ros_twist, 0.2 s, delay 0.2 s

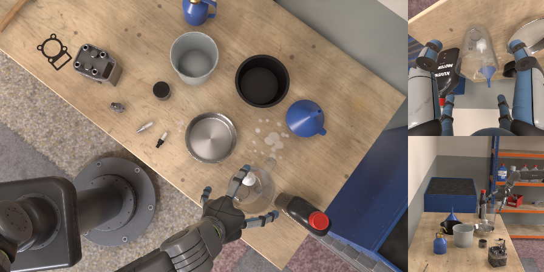R 18 -593 1032, 21 -49 -85, 89 -26 37, 150, tips 0 -86 147, 86 0 147, 0 86 147, -86 0 147. Camera 106 -518 1807, 10 -1 -99, -13 -99 0

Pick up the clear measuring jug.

twist: {linear: {x: 0.056, y: -0.106, z: -0.094}, angular: {x: 0.00, y: 0.00, z: 0.00}}
gripper: {position: 0.150}
thumb: {thumb_x: 0.000, thumb_y: 0.000, thumb_z: 0.000}
index: {index_x: 0.000, index_y: 0.000, index_z: 0.000}
middle: {middle_x: 0.000, middle_y: 0.000, middle_z: 0.000}
ring: {ring_x: 0.000, ring_y: 0.000, ring_z: 0.000}
